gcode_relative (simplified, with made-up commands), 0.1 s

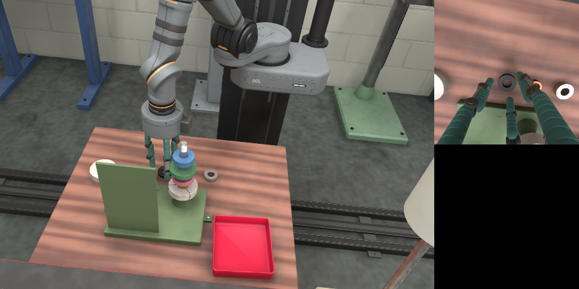R 424 -259 754, 0 1 -100, -78 63 1, 53. Base. Camera 1136 -118 1499, -74 0 -67, -7 99 8

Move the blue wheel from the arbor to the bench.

G91 G1 X0.8 Y0.6 Z22.1
